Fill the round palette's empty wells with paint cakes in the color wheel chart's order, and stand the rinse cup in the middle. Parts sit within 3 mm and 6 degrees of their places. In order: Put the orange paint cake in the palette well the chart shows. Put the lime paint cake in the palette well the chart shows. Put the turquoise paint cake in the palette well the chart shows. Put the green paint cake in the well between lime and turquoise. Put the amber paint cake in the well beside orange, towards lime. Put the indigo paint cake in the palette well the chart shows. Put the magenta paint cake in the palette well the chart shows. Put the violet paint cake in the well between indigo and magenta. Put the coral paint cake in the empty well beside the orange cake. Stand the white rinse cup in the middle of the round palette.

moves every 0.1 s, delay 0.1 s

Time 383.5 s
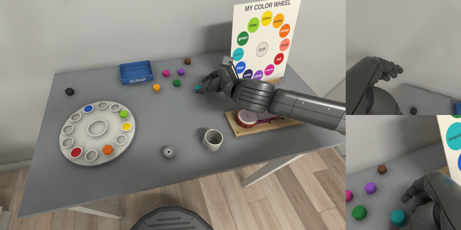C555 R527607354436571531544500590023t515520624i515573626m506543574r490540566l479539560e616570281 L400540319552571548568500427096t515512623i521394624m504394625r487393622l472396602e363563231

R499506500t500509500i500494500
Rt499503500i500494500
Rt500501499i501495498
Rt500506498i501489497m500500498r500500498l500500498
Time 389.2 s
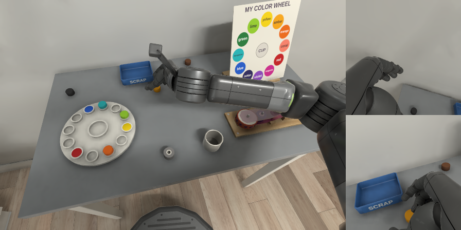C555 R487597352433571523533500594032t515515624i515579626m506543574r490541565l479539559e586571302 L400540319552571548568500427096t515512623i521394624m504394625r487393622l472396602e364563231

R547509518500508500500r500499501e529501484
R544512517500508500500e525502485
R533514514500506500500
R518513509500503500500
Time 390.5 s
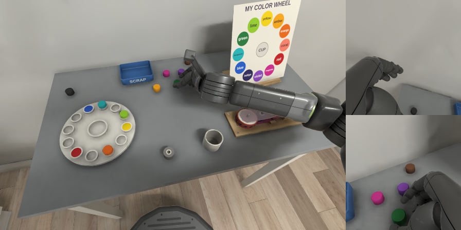C555 R506609362437571532545500589017t515524625i515569626m506543574r490540566l479539560e599576294 L400540319552571548568500427096t515512623i521394624m504394625r487393622l472396602e364563230

Rt500504500i501493500
Rt500501500i500495499
Rt500505498i501489497m500500499r500500499l500500499
Rt501512496i502485495m500500497r500500497l500500497
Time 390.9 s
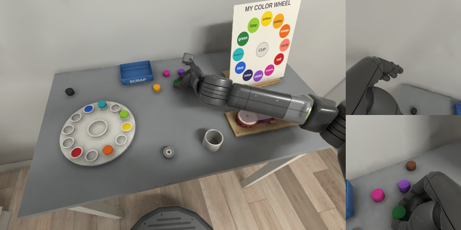C555 R506610362437571532545500589011t515528625i515564626m506543574r490540566l479539560e598576294 L400540319552571548568500427096t515512623i521394624m504394625r487393622l472396602e364563231

Rt501515495i502485495l501500497
R500498499t501516495i502485495m500500497r500500497
R497491497500499500500m500500497r500500497l501501498
R492482494t501515496m500500497l500500498e496491505
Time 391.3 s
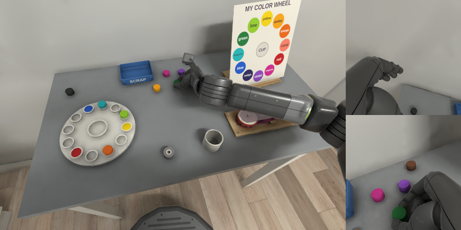C555 R506610362437571532545500589010t515528624i515562626m506544571r490540563l479539557e598576294 L400540319552571548568500427096t515512623i521394624m504394625r487393622l472396602e364563230

R480476487501497500500m500500497r500500497l500500498e490489510
R468475480500496500500m500500497r500500497l500500498e482491514
R460479475500495500500e474496516
R458484474500496500500m500500497r500501498l500501498e469499515
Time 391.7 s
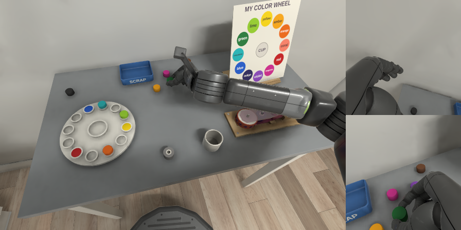C555 R498602357436571529541500591010t515528624i515562626m507544567r490540559l479540554e594573298 L400540319552571548568500427096t515512623i521394624m504394625r487393622l472396602e364563231

R456490472500496500500e465502514
R456494471500496500500m500500497r500501498l500501498e462503513
R455498471500496500500e460505511
R455501472500496501500e458506509
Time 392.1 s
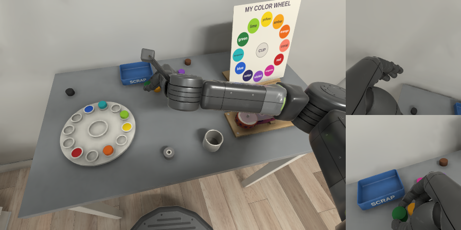C555 R480598346434571526536500593010t515528624i515562626m507544564r490541557l478541552e581573304 L400540319552571548568500427096t515512623i521394624m504394625r487393622l472396602e364563231

R456505473500496501500m500501499r499502499l500501499e459507506
R460509474500495500500e462508503
R471510481e472508500
R482512488500498500500
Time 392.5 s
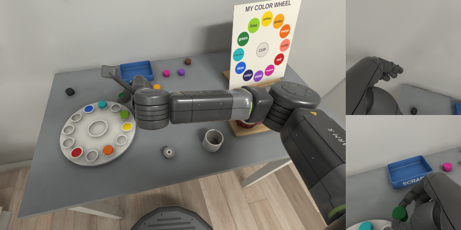C555 R459601334433571521529500596010t515528624i515562626m507545563r490542556l478542551e561577306 L401540319552571548568500427096t515512623i521394624m504394625r487393622l472396602e364563230

R492508494
hold
hold
hold
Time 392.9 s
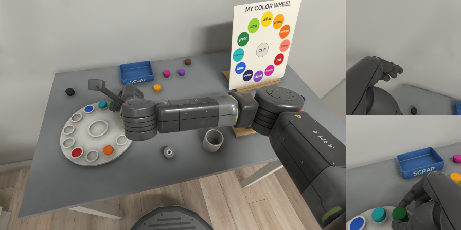C555 R456604332432571520528500596010t515528624i515562626m507545563r490543556l478542551e559578306 L401540319552571548568500427096t515512623i521394624m504394625r487393622l472396602e364563231

hold
R501500500
R501502500
R501504500
R501504499
R501504499
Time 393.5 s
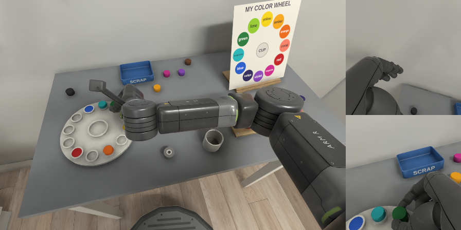C555 R456605332432571520528500596010t515528624i515562626m507545563r490543556l478542551e559579306 L401540319552571548568500427096t515512623i521394624m504394625r487393622l472396602e364563231

R501504499
hold
hold
hold
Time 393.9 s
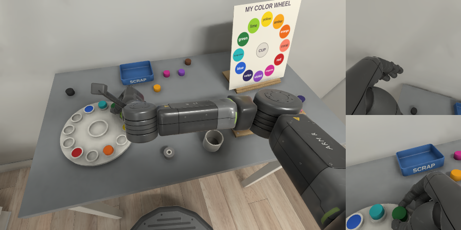C555 R456607332432571520528500596010t515528624i515562626m507545563r490543556l478542551e559580305 L401540319552571548568500427096t515512623i521394624m504394625r487393622l472396602e364563231

Rt500508498i501492498
Rt499500500i500499500
R501499499500499500500t500499500i500501500
Rt500498500i500501500
R501498500t501498500i500502500
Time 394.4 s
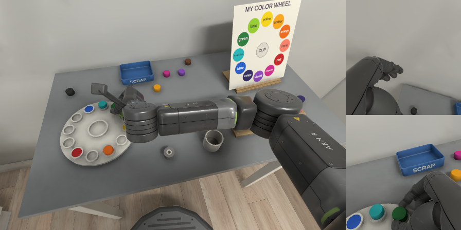C555 R456607332432571520528500596013t515526624i515563626m507545563r490543556l478542551e560580305 L401540319552571548568500427096t515512623i521394624m504394625r487393622l472396602e364563231

R501496500t501498500i500503500
R503490501t501493500i500510500m500499504r500500503l500498503
R508484503t500488500i500514500r500499504l500499503e506489504
R518478511t500491500m500500506r500498507l501498506e517485504
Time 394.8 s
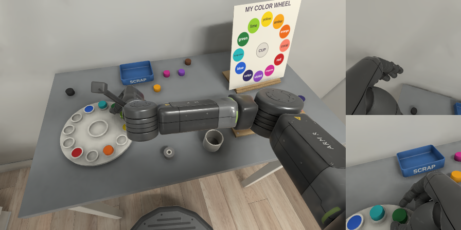C555 R456605332432571520527500596018t515523624i515568626m507545563r490543556l478542551e560579306 L401540319552571548568500427096t515512623i521394624m504394625r487393622l472396602e364563231

R528477518i500506499m500500506l501499503e527484502
R536482523m499500506r500500504e536487499
R541490526m499499505r500500502l500500502e540490495
R543498527m500500503r500500502e541495492
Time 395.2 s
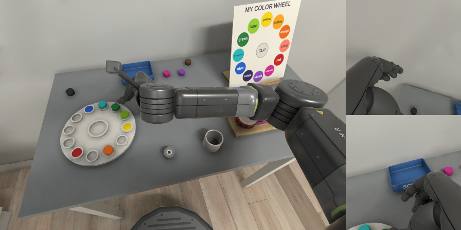C555 R466597339432571520528500596032t515514624i515579625m507544571r490541563l478540556e571573306 L401540319552571548568500427096t515512623i521394624m504394625r487393622l472396602e364563231

R542504527t500501500e539497489
R540511525r500500502l501500502e534500487
R535513523e528501487
R525516517e518504491
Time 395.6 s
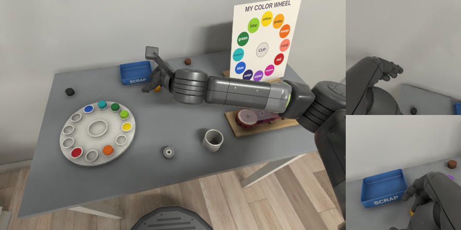C555 R483599350432571519527500596032t515515624i515579625m506544574r490541565l478540558e587572302 L400540319552571548568500427096t515512623i521394624m504394625r487393622l472396602e364563230

R514515510e508506495
R505509504500501500500e502505498
R502502501
hold
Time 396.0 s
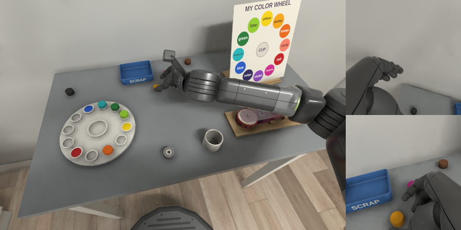C555 R490605355432571520528500596031t515515624i515579625m507544574r490541566l479540559e592573299 L400540319552571548568500427096t515512623i521394624m504394625r487393622l472396602e364563230

hold
R498505500t500503500i500498500
R495511500t500508500i500492500
R494513500t500512500i500488500
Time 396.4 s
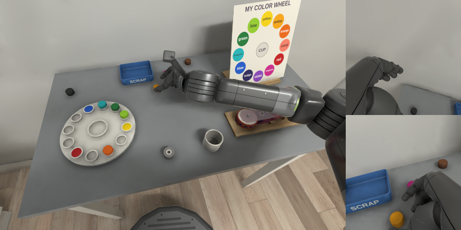C555 R490606356432571520528500596031t515515624i515579625m507544574r490541566l479540559e591574299 L400540319552571548568500427096t515512623i521394624m504394625r487393622l472396602e364563231

R496510500501500501500t500511500i500489500
R499505499t499510500i500489500
Rt500501500i500498500
R501499499500500500500t500506498i501494498m500500498r500500498l500500499
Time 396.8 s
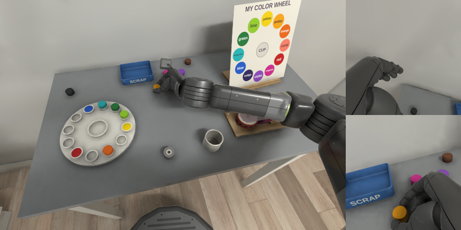C555 R488610356432570520528500596012t515528625i515566625m507544574r490541566l479540559e589577299 L400540319552571548568500427096t515512623i521394624m504394625r487393622l472396602e364563230

Rt501511496i502489496m500500497r500500497l500500497
Rt501513496i502488496m500500497
Rm500500497r500500497l501500497
R501497499m500500497r500500497
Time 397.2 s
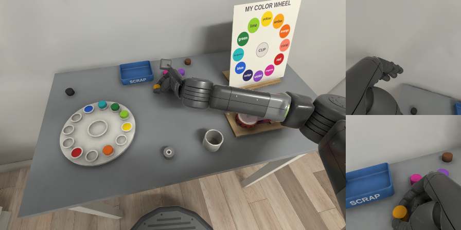C555 R488610356432570520528500596009t515530624i516564625m507544572r490541564l479540557e589577299 L400540319552571548568500427096t515512623i521394624m504394625r487393622l472396602e364563230

R499492495500499500500m500500497l501501498
R496485488500496500500m500500497r500500497l500500498
R491481476500492500500e504488502
R487482466500488500500m500500497r500501497l500500498e504488502
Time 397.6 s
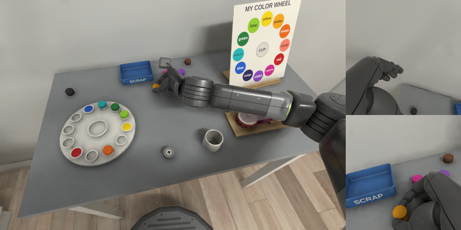C555 R487608354431570519526500597009t515530624i516564624m507544568r490541561l479540554e590576299 L400540319552571548568500427096t515512623i521394624m504394625r487393622l472396602e364563230

R483484458500487500500e501491502
R482487455500487500500m500500497r500501497l500501498e498496503
R480489453500488500500e494498504
R481492453500489500500e491500504
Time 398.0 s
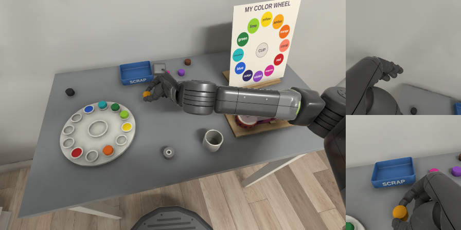C555 R480601337429570507509499600009t515530624i516564624m507544565r490541558l479540552e590573300 L400540319552571548568500427096t515512623i521394624m504394625r487393622l472396602e364563231

R480494453500488500500m500501499r500501499l500501499e489502504
R481497453500488500500e487504504
R481501454500487500500e487505504
R482504458500486500500e488505503
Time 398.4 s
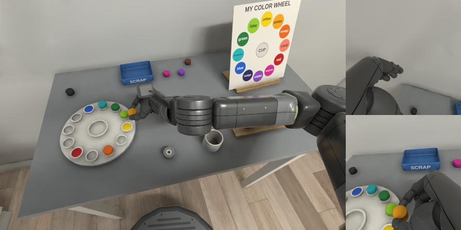C555 R471599318430571495492499600010t515530624i516564624m507545563r490542556l478542551e586574302 L400540319552571548568500427096t515512623i521394624m504394625r487393622l472396602e364563231

R487509469500489500500e491507501
R493511481500493500500e495508499
R498508491e498506499
hold
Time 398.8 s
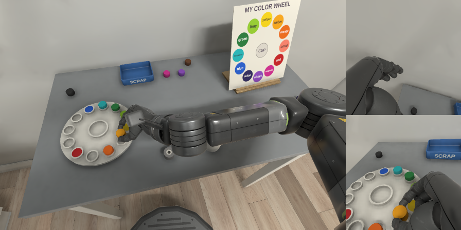C555 R466603304431571485477499597010t515530624i516564624m507545563r490542556l478542551e582577302 L400540320552571548568500427096t515512623i521394624m504394625r487393622l472396602e364563231

hold
Rt502512497r499501500
hold
R500500499
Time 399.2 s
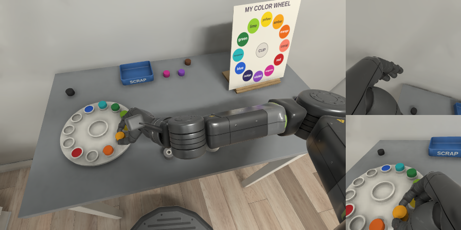C555 R465604303431571484476499597010t516530624i516564624m507545563r490543556l478542551e582577302 L400540319552571548568500427096t515512623i521394624m504394625r487393622l472396602e364563231

R499502499
R499504498
R500504499
R501504499
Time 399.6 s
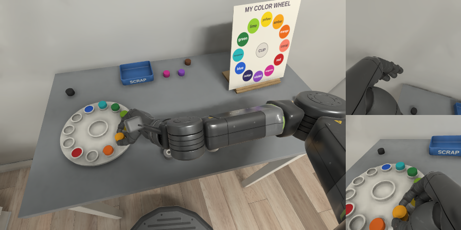C555 R465605303431571484476499597010t516530624i516564624m507545563r489543556l478542551e581578302 L400540320552571548568500427096t515512623i521394624m504394625r487393622l472396602e364563231

R502504499
hold
R501501499
hold
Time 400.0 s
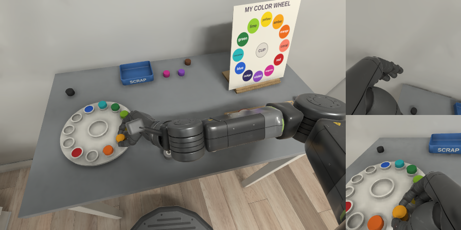C555 R465607303431571484476499597010t516530624i516564624m507545563r489543556l478542551e582579301 L400540320552571548568500427096t515512623i521394624m504394625r487393622l472396602e364563231

hold
Rt501509498i501492498
Rt500503499i500497499
Rt500499500i500501500
R501499500500501501500t500499500i500501500
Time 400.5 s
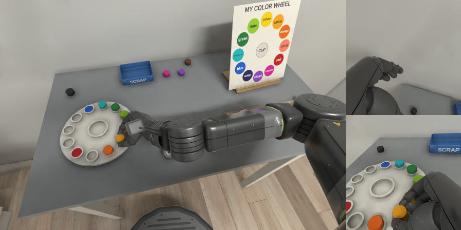C555 R465607303431571484476499597011t516529624i516564625m507545563r489543556l478542551e581579301 L400540320552571548568500427096t515512623i521394624m504394625r487393622l472396602e364563231

R501498500t500498500i500502500
R502497500t500498500i500502500
R509494502500501500500t500493500i500506500m500499502r500499501l500499501
R519491506500502500500t500489500i500511500m500499505r500500503
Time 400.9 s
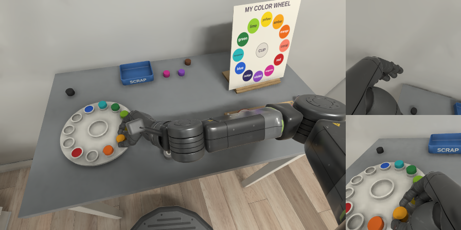C555 R465607303431570484477499597014t516527624i516566625m507545563r489543556l478542551e582580301 L400540320552571548568500427096t515512623i521394624m504394625r487393622l472396602e364563231

R534489511500503500500t500490500m500498507r500499504l500499504e533485492
R546490515500504500500t499493500i499507500m500499507l501498505e545481485
R552491515500504500500i499503501m499500506r501497504l501499506e551480477
R554490515500504500500r501498504e552480471
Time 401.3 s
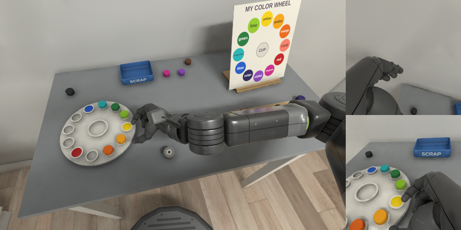C555 R477603308430571487482499598029t516516624i515577625m507543570r490542560l478540554e594574297 L400540319552571548568500427096t515512623i521394624m504394625r487393622l472396602e364563231

R554491514500504500500r500499505l501500503e550479466
R555491514500504500500m500500501e548477461
R555491514500503500500
R555492513500503500500l500500501
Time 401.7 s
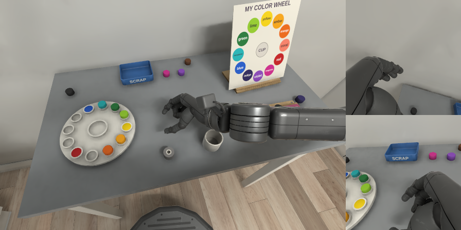C555 R500599314430570492487499599032t515515624i515579626m506543574r490540565l479539559e615566283 L400540319552571548568500427096t515512623i521394624m504394625r487393622l472396602e364563231

R556493513500503500500
R555493513500503500500
R555493514499503500500
R554494513500502500500
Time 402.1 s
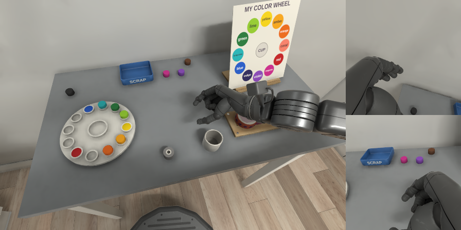C555 R525596321429570495492499600032t515514624i515579626m506543574r490540566l479539560e631556259 L400540320552571548568500427096t515512623i521394624m504394625r487393622l472396602e363563231

R556494513500502500500
R555495512500503500500
R556495513500503500500
R555496512500502500500
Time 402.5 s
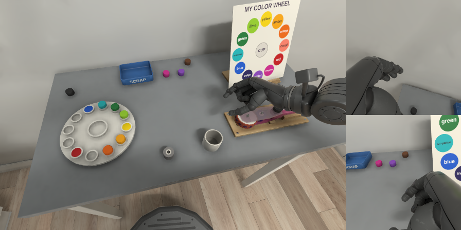C555 R548594326429570498497500600032t515514624i515579626m506543574r490540566l479539560e636552243 L400540320552571548568500427096t515512623i521394624m504394625r487393622l472396602e363563231

R555497512500502500500
R555498513500502500500
R554499513500502500500
R554500512500503500500
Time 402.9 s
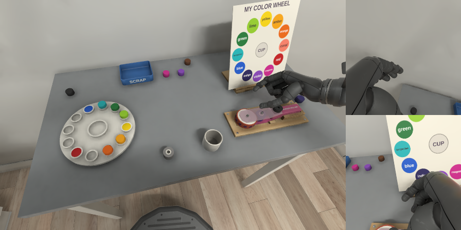C555 R571593332429570500500500600032t515514624i515579626m506543574r490540566l479539560e637550236 L400540320552571548568500427096t515512623i521394624m504394625r487393622l472396602e363563231

R554501512500503500500
R554503513500503500500
R553506514500504499500
R553509514500504499500
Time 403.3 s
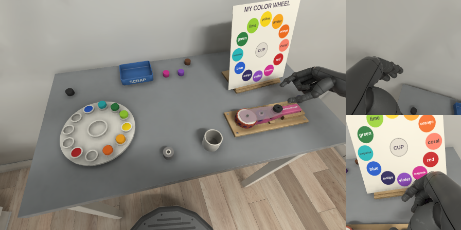C555 R591594337428570503504500600032t515514624i515579626m506543574r490540566l479539560e637550235 L400540320552571548568500427096t515512623i521394624m504394625r487393622l472396602e363563231

R550514513500504500500
R545520513500504500500
R530523510
R515522506
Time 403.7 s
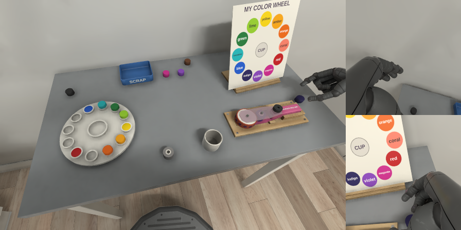C555 R612600342429570507510500600032t515514624i515579626m506543574r490540566l479539560e636552240 L400540319552571548568500427096t515512623i521394624m504394625r487393622l472396602e363563231

R504513503
hold
R499499500
R499499499
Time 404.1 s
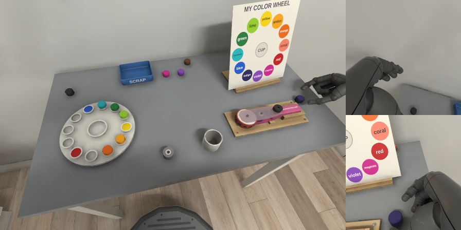C555 R617606344429570507510500599032t515514624i515579626m506543574r490540566l479539560e636553243 L400540319552571548568500427096t515512623i521394624m504394625r487393622l472396602e363563231

R499500499500501500500t500503501i500496500
R496504499t500508501i500491500
R492507499500501499500t500512500i500487500
R492509499t500512500i501486500
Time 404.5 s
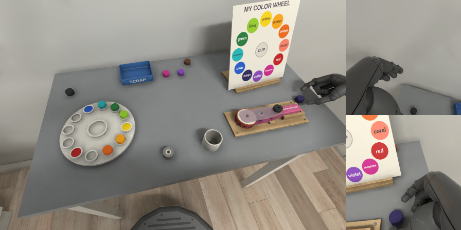C555 R615607344429570508511500599024t515519625i515573626m506543574r490540566l479539560e636553243 L400540319552571548568500427096t515512623i521394624m504394625r487393622l472396602e363563231

R495508499t500512500i500493500
R498505499t500504500i501494500
Rt500501499i500495499
R499500500t500505498i501489497m500500499r500500499l500500499
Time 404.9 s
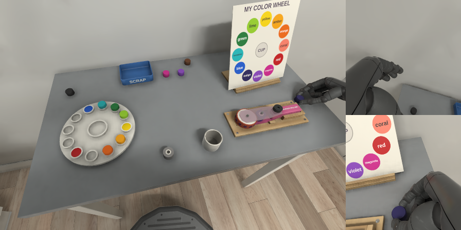C555 R614610344430571508512500599010t515529625i515565626m506543574r490540566l479539560e636553243 L400540320552571548568500427096t515512623i521394624m504394625r487393622l472396602e363563231

Rt500512496i502485495m500500497r500500497l501500497
Rt501515496i503485495
Rt501516495m500500497r500500497l501501497
Rm500500497r500500497l501500497
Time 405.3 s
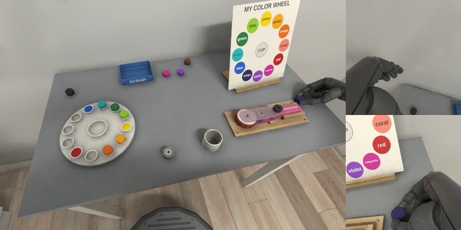C555 R614610344430571508512500599010t515528624i516562626m506543571r490540563l479539557e636553243 L400540320552571548568500427096t515512623i521394624m504394625r487393622l472396602e363563231

Ri502485495m500500497l500500498
R499499500t501514496m500500497r500500497l500500498
hold
R499500500m500500497r500501497l500501498
hold
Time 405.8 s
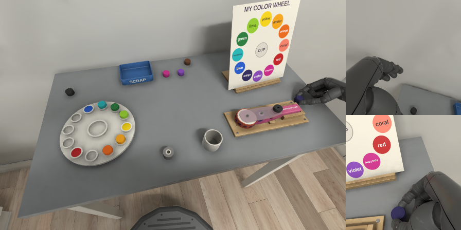C555 R613610344430571508512500599009t516528624i516562626m506544567r490540559l479540554e636553243 L400540320552571548568500427096t515512623i521394624m504394625r487393622l472396602e363563231

Rm500500497r500501498l500501498
hold
R499493500
R498482499m500501499r500501499l500501499
R492470498
R481463495500499500500
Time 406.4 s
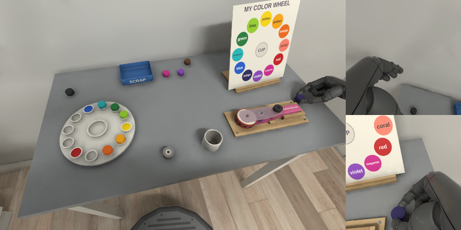C555 R613608344430571508512500599010t515528624i516562626m506544564r490541557l478541552e636553242 L400540319552571548568500427096t515512623i521394624m504394625r487393622l472396602e363563231

R466466493500498500500t501515496m500501499r499502499
R454476492500497500500
R446487492500497500500
R443493493500497500500
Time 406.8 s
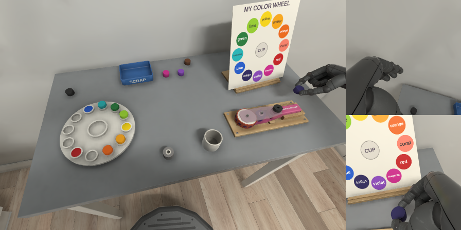C555 R601595342430571507509500600010t515528624i516562626m506545563r490543556l478542551e637551237 L400540320552571548568500427096t515512623i521394624m504394625r487393622l472396602e363563231

R443496493
R443497493500498501500
R443498493
R443499494500498501500
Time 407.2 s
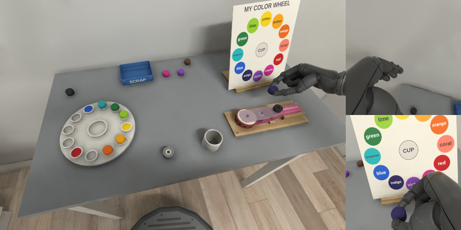C555 R577593339430571505506500600010t515528624i516562626m506545562r490543556l478542551e637551239 L400540320552571548568500427096t515512623i521394624m504394625r487393622l472396602e363563231

R443499495
R443499495500499500500e493505530
R443500494500499500500
R444500494500499500500
